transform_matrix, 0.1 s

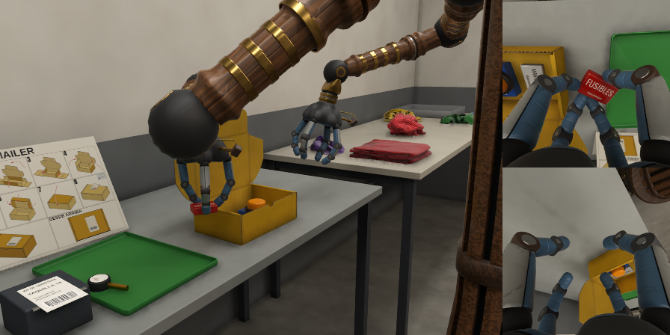R 542 -302 944, 17 26 -95, -5 97 26, 84, tips 0 -52 179, 52 0 179, 0 52 179, -52 0 179. L 576 189 908, 0 0 -100, -68 73 0, 38, tips 0 50 180, 27 1 179, 1 -7 178, -13 -4 180. Base. Camera -191 1010 1255, 59 -78 -23, -80 -60 -2
right matrix: -0.985 -0.047 0.168 0.542 -0.002 0.966 0.260 -0.302 -0.174 0.256 -0.951 0.944; gripper: 0.084; thumb: 0.000 -0.052 0.179; index: 0.052 0.000 0.179; middle: 0.000 0.052 0.179; ring: -0.052 0.000 0.179
left matrix: -0.730 -0.684 0.004 0.576 -0.684 0.730 0.004 0.189 -0.006 0.000 -1.000 0.908; gripper: 0.038; thumb: 0.000 0.050 0.180; index: 0.027 0.001 0.179; middle: 0.001 -0.007 0.178; ring: -0.013 -0.004 0.180
base: 0.000 0.000 0.000

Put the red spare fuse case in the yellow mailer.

right matrix: -0.985 -0.047 0.168 0.542 -0.001 0.965 0.261 -0.302 -0.174 0.257 -0.951 0.944; middle: 0.000 0.051 0.179
left matrix: -0.732 -0.681 0.002 0.578 -0.681 0.732 -0.001 0.127 -0.001 -0.002 -1.000 0.908; gripper: 0.023; thumb: 0.000 0.030 0.173; index: 0.006 0.002 0.168; middle: 0.000 0.013 0.165; ring: 0.013 0.000 0.163
